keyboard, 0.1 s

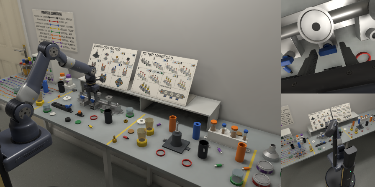R -352 778 1541, 0 100 0, 84 0 -55, 52. Base. Camera 853, 0 43 90, 100 1 0

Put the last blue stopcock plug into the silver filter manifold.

> a1 r7
